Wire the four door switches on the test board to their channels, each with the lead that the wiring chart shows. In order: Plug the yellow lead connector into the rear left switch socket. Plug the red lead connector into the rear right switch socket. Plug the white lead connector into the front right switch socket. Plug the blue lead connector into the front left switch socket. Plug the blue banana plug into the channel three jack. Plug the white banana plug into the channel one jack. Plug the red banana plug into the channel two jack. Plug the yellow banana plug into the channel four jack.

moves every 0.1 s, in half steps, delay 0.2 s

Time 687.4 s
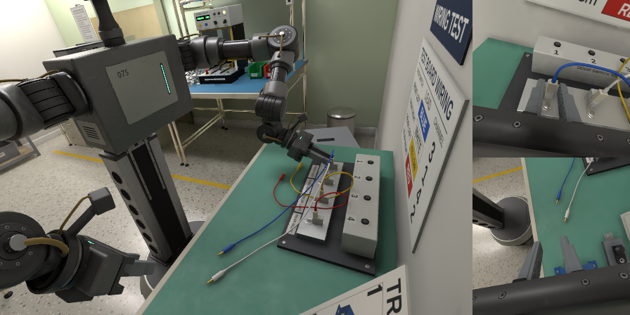C531 R445587311526582551589500455030e367519295 L556612407581543459455500411022e533533470

R503500502 L470482515501504503500
R511500513499500502500 L458464524507518511503e516468560
R520502525496502502500 L450452531514534520508e520408597
R531504539487508506500 L452450528518546524500e517394627
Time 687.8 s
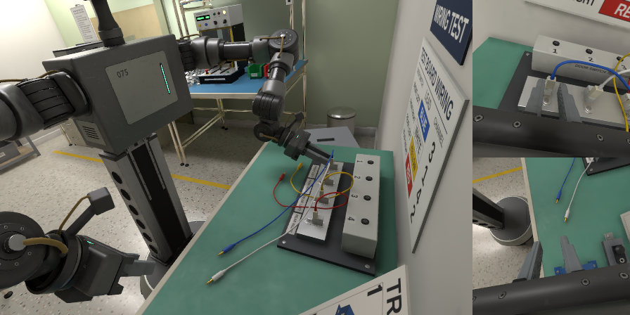C531 R445587311526582551589500455030e367519295 L553611409580544459454500411022e534537474

R542508547476516514500 L461452519518552524500e507428647
R550508554468520519500 L470452513518558522500e500466648
R558514564462524526500 L474448513523568520500e491474636
R563520571454530531500 L471442518530576520500e484458604
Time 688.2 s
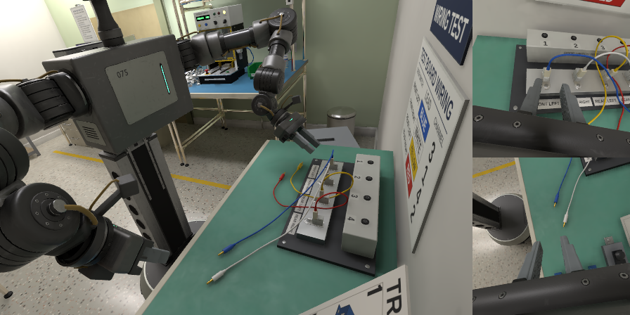C531 R450588318524587543587500451030e372518295 L544602414560559446433501426030e536521495

R565528575450532538500e699438559 L464444526532582516500e480446571
R564534574451534541500e723436599 L455456534530584513500e481448545
R561546570455534546500e728446637 L446470541522588506500
R554558563457534547500e713474663 L443480546511588502500
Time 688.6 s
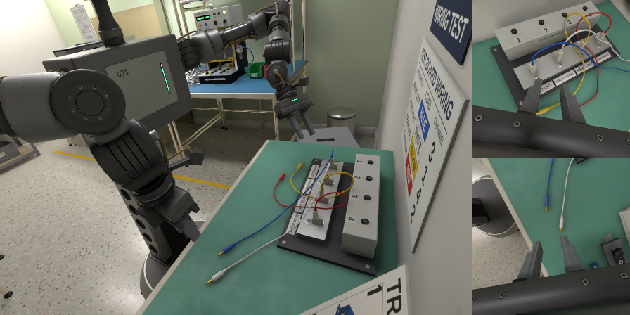C531 R462592331509599512576501435030e401509301 L538591417523576439406502466030e534513516

R543570550465528540500e672516650 L441488547503584502500
R531578539475520527500e621552614 L442492545501572503500
R518568522488510514500 L448496537500548500500
R507550508 L458498524500526500500
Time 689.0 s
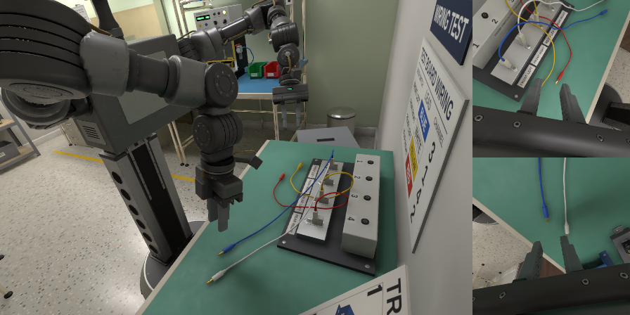C531 R473602344478596485560501420030e442503330 L528587426487582444403501524030e531508523

R500526500500500500500 L474500513
L489500507
hold
L502500501
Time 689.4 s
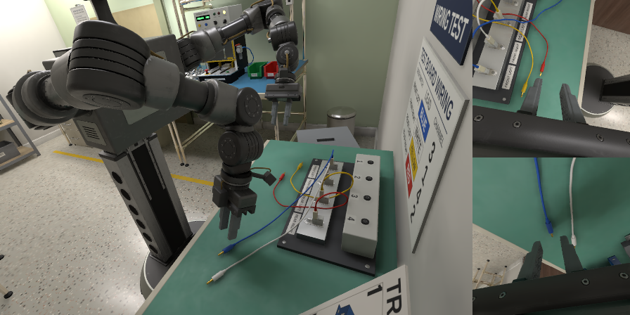C531 R475613347471594481556500417030e451512338 L519587431475582448411501545030e530508527

hold
hold
hold
L499500497
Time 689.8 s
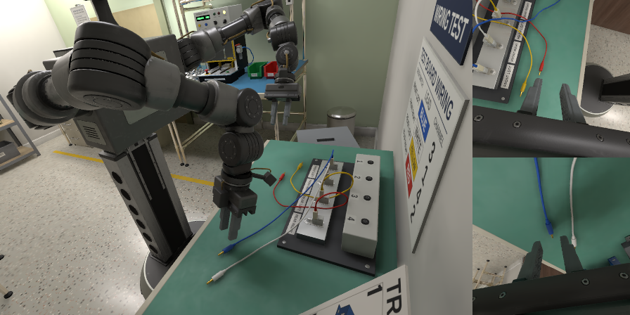C531 R475613347472594481556500417030e451512338 L520587432474582448411500545030e530508527

hold
hold
hold
R497510498496500507491
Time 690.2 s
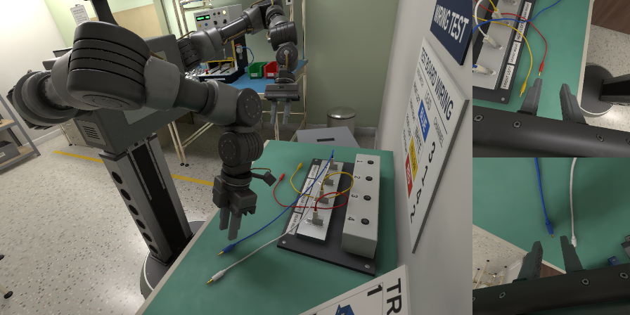C531 R475613347472594481556500417030e451512338 L519587431474582448411500545030e530508526

R494522499491500516500
R492536498482498527500e554538582
R495540497477498533500e563550610
R496542500480498527500
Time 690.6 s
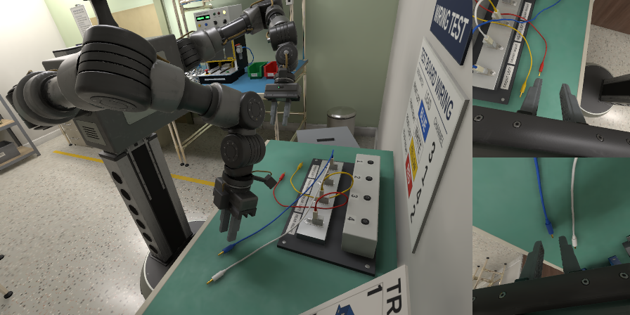C531 R475615346467592478556500417021e453515341 L519587431474582449411500545030e530508526

R497540501488498516500
R497532498
R498522496499500502479
R498512499
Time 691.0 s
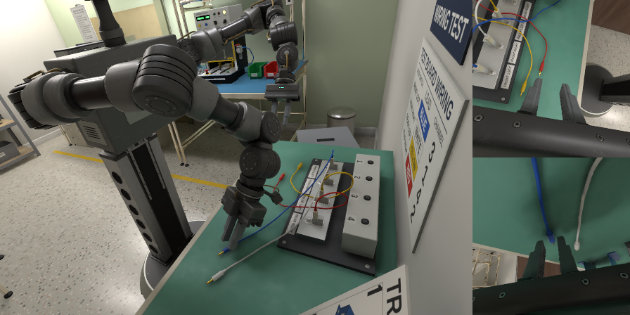C531 R474623346452581467557500418021e462525358 L520587432474582448411500545030e530508526

hold
R499504502
R500504500500500500500
hold
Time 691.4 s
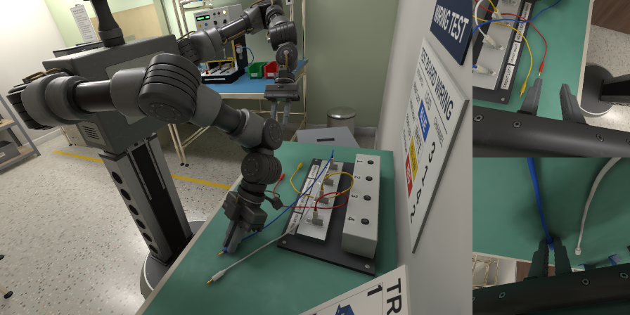C531 R474626346451581467557500418010e463528359 L519587431474582448411500545030e530508526

hold
hold
R500490500
R502474501
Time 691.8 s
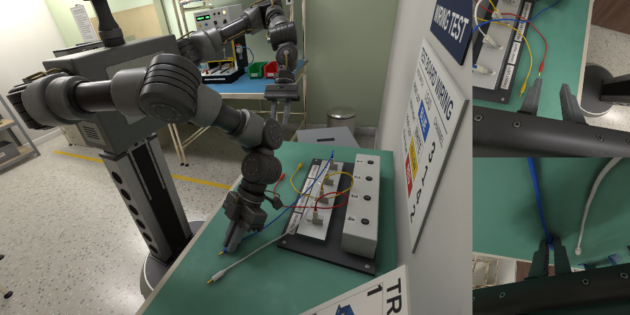C531 R473626346451580466557500418010e463528360 L519587431474582448411500545030e530508526

R504440500501500498500
R511414502503502495500e488418493
R523394504510510483500e473390475
R535390507519516472500e450384446
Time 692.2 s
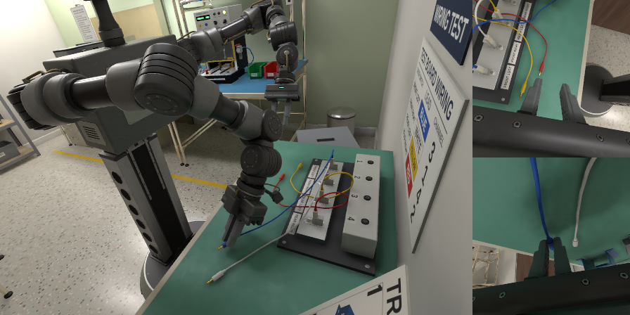C531 R474618346452581467557500418010e463523359 L520587431474582449411500545030e530508527

R552396509527522458500e431396419
R568408510531526446500e420420403
R587422513529530438500e420454398
R599434516526530434500
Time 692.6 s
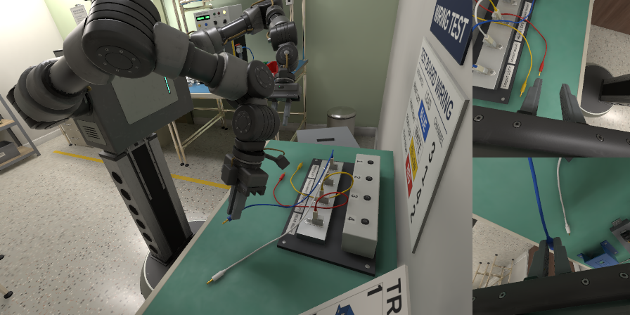C531 R483598348468593483547500412010e454502350 L519587431474582448411500545030e530508527

R612452518525530433500
R621464519521530431500
R625476519517530431500
R628484518513532429500
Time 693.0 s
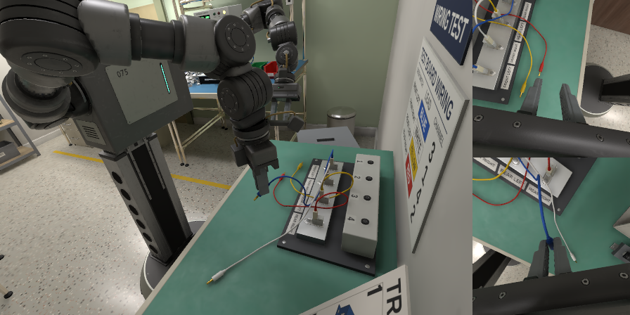C531 R502586351510600502528500404010e440496332 L519587431474582448411500545030e530508526

R626488517511530430500
R626492517506530430500
R628494518503528435500
R630502519500526440500e546566529
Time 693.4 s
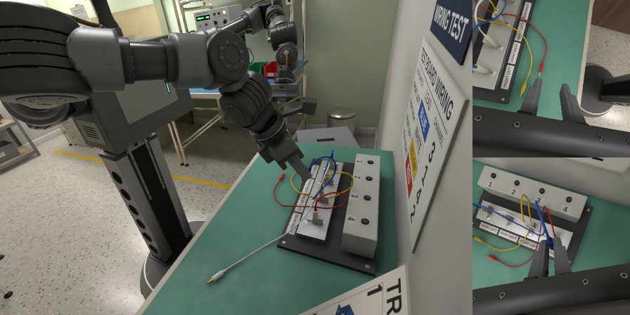C531 R527582355554584504508499400010e437504325 L519587431474582448411500545030e530508526

R626520517499518458500e557566549
R615544518498510476500
R585568512
R553582508499502495500
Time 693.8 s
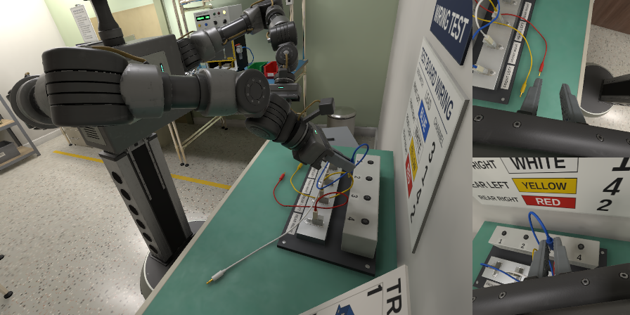C531 R552584358578562495493500400010e445516329 L519587431474582448411500545030e530508526

R524572502
R506554501
R500528500
hold
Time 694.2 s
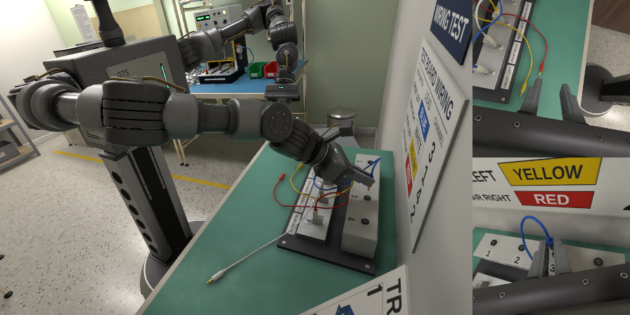C531 R562597360580559493492500400010e453530339 L519587431474582448411500545030e530508527

hold
hold
hold
R500502500
R500506500
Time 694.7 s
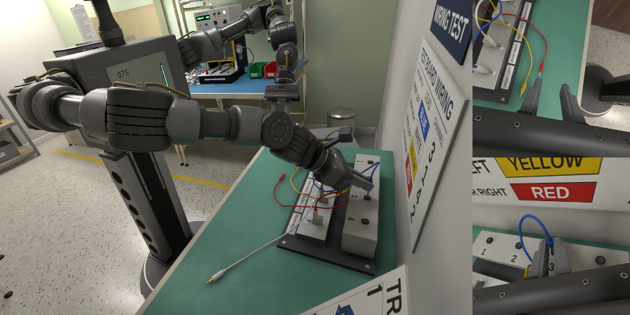C531 R562600360580559493492500400010e454532339 L519587431474582448411500545030e530508526

R500510500
R500512500
R498512499
R497512501
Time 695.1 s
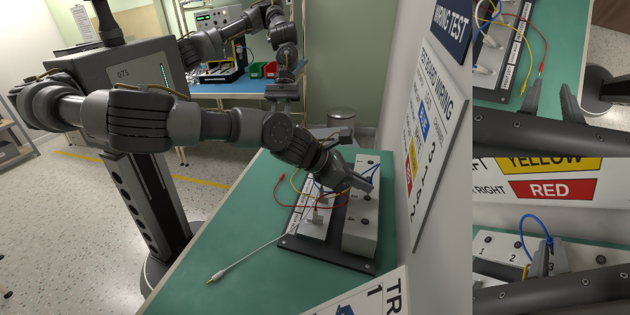C531 R562601360580559493492500400010e454533339 L519587431474582448411500545030e530508527

R497512501
R497512501
R498514499501500503500
R498518499
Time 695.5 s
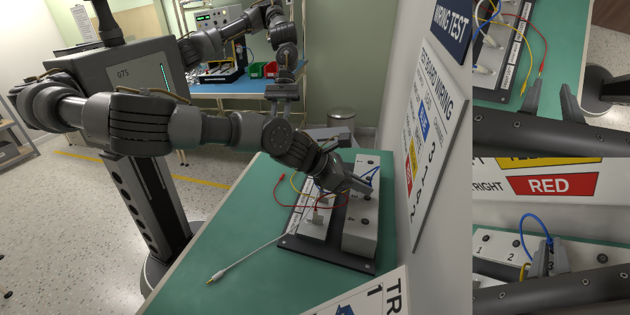C531 R562603360581559493492500400010e454535339 L519587431474582448411500545030e530508527

R499520502
R497518501
R497520501500498504500
R497524501500498507500
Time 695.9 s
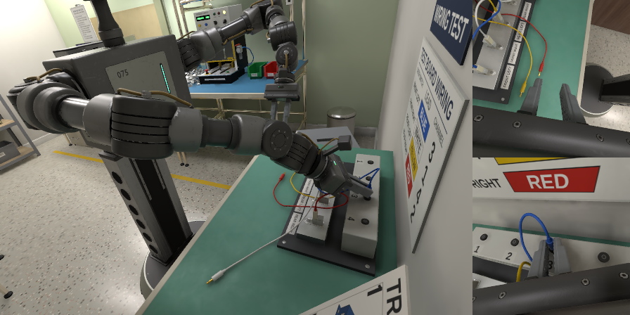C531 R562604360581558493491500400010e454536340 L519587431474582448411500545030e530508526

R497528501
R497530501
R497526501501500505500
hold
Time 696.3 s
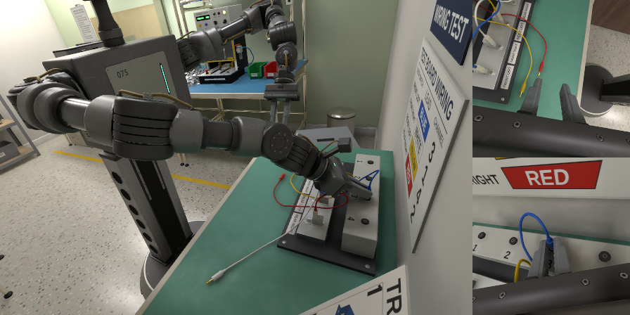C531 R562605360581559493492500400010e454537340 L519587431474582448411501545030e530508526

hold
hold
R497516501
R497510501500498507512
R497508501
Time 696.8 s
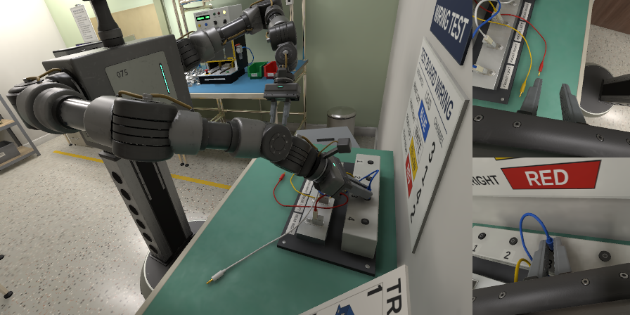C531 R562605360581558493492500400010e454537340 L519586431475582448411501545030e530508526

hold
R499496502
R496496502
R486488501
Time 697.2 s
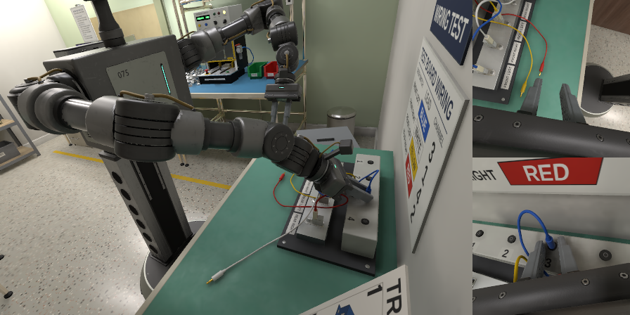C531 R562607360579561494493500400022e454537340 L520587431474582449411500545030e530508527

R471474502
R448448502
R428424505501500503500e465428449
R416412498500494512500e454410448
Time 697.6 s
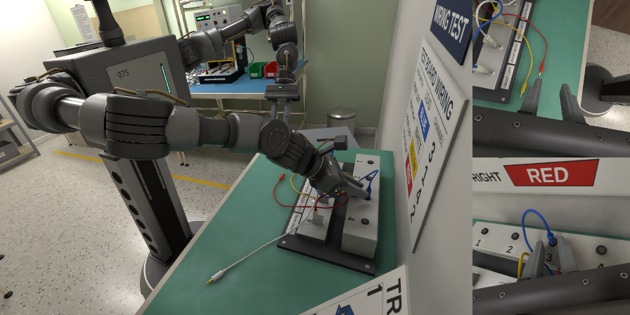C531 R558603361579561494492500400022e453535338 L520587431474582448411500545030e530508527

R410416487500488523508e447406451
R398442473501480538500e443410455
R386468462501474551500
R377488452497470558500
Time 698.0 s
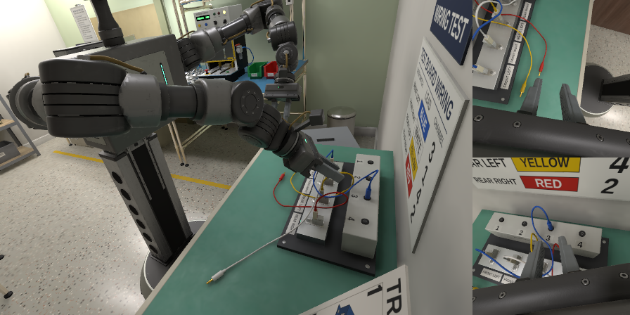C531 R541587359573568498498499400030e444519327 L519587431474582448411500545030e530508526

R377494450494468559500
R374500450491468559500
R375504449488468560500
R375510449484466560500
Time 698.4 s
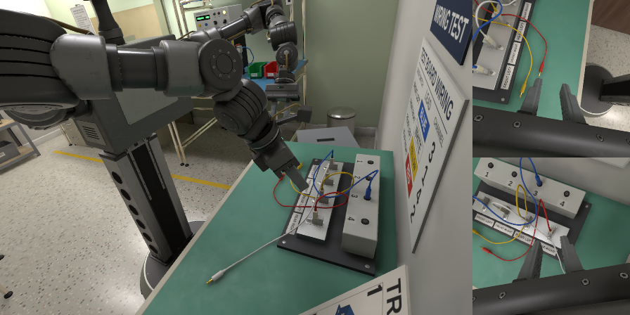C531 R517585350543590507518499402030e434505321 L519587431474582448411500545030e530508526

R376516447481466561500e515458534
R378528448478466559500e527468541
R383540451474468557500
R393562454474470549500
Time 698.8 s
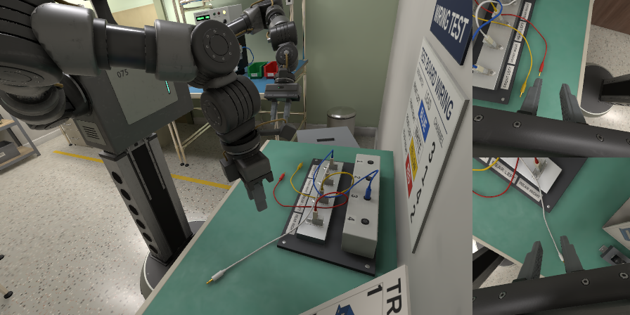C531 R493587340505600501540500408030e433496324 L519587431474582448411500545030e530508526

R408580459476476542500
R432594470484484528500
R457592482491490516500
R478572490
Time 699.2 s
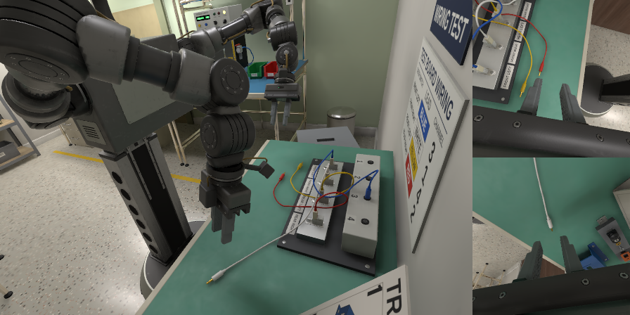C531 R473600331475595483557500417030e439498330 L519587431474582448411500545030e530508526

R490548497
R497522501
R499508502
hold
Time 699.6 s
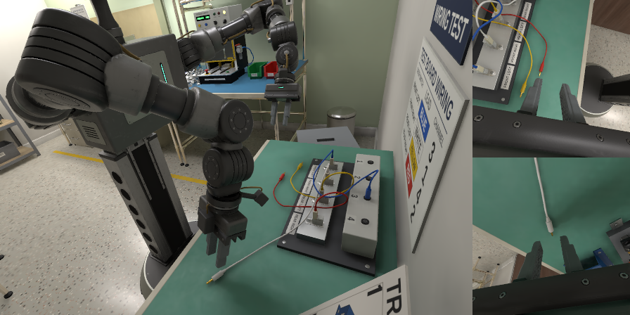C531 R469613329472594480559501419030e443508330 L519587431474582449411500545030e530508526

hold
R499510497495500504491
R498522496492502509500
R495536497485502519500
R495542497481502526500
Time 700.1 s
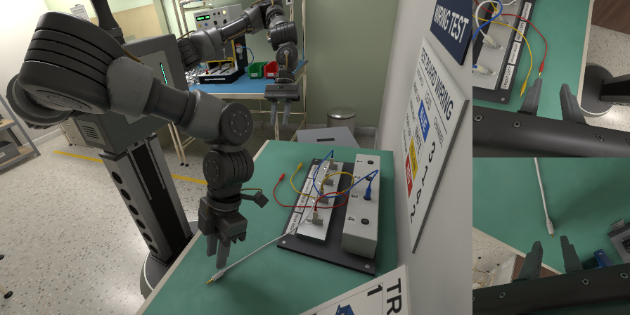C531 R469614329471594479559500419030e444509330 L519587431474582448411500545030e530508526

R497544498484500521500
R498540499491500511500
R497530498
R497520498499500502479
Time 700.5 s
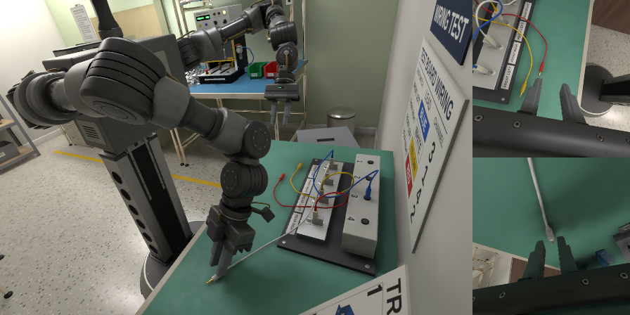C531 R469622329458586470558500418021e454519341 L520587431474582448411500545030e530508526

R498510499
hold
hold
hold
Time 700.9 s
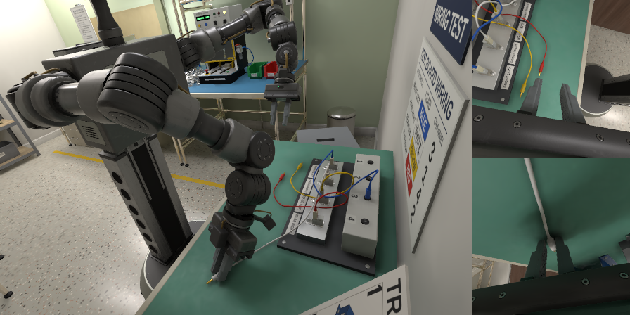C531 R468626329456585469558500418011e455524343 L519586431474582448411500545030e530508526

hold
R501490498
R503472499
R508440502
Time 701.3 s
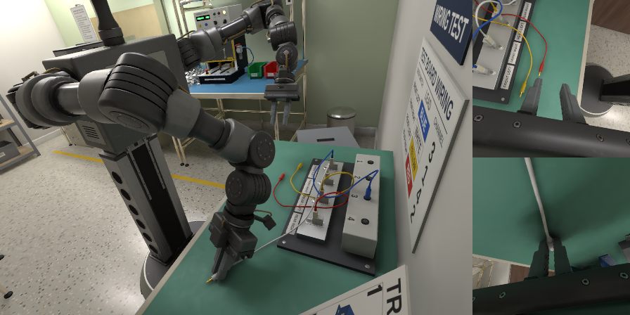C531 R468626329456585469558500418010e455524343 L519587431474582448411500545030e530508526

R516414509501502498500
R530394520505504491500
R549388531512506484500
R568398542519508472500e467414493
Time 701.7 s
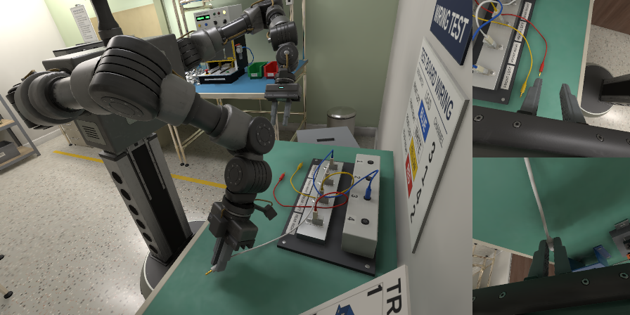C531 R470616329457585469558500418010e454516343 L519587431474582449411500545030e530508526

R584412551525510461500
R598428559529512454500
R606440564532514449500
R613456568531516446500
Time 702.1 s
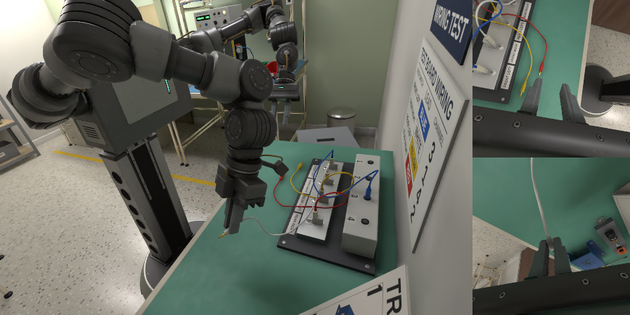C531 R482596337472594481553499416010e449499341 L519587431474582448411500545030e530508526

R618466568529516445500
R621478570528514444500
R624484574527514442500
R622488573524514442500
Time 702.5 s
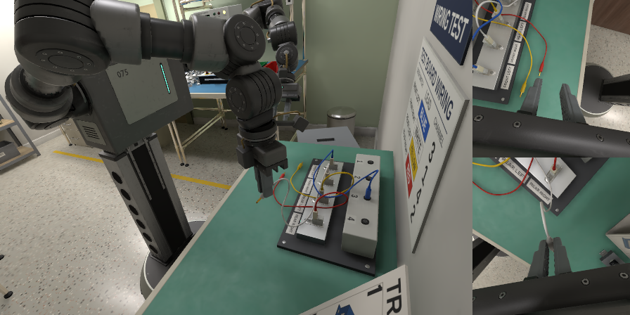C531 R504586350504600502545500411010e443497334 L519587431474582448411500545030e530508526

R622490573522516441500
R623494571522516441500e516560493
R622496573521514440500
R620496572517514443500
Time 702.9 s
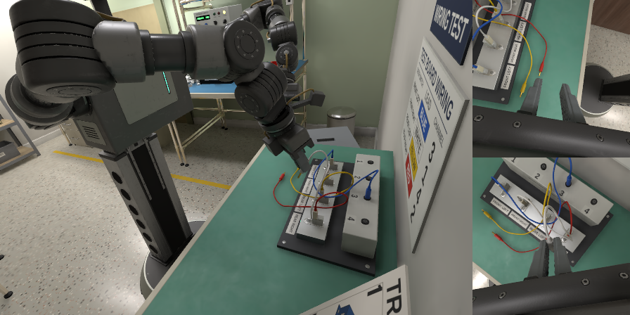C531 R528583364542590515536499407010e443505330 L519587431474582448411500545030e530508526

R620498572515514446500
R621500570512512456500
R618506571509508468500
R613522568504504481500
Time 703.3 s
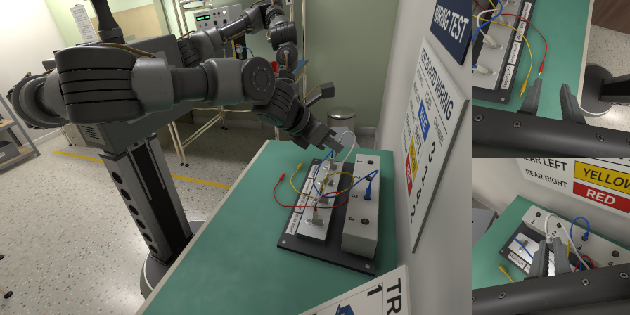C531 R551581379572566520527499404010e449519334 L519587431474582449411500545030e530508526

R602542563502502489500
R577568547500502496500
R546582529
R519576511
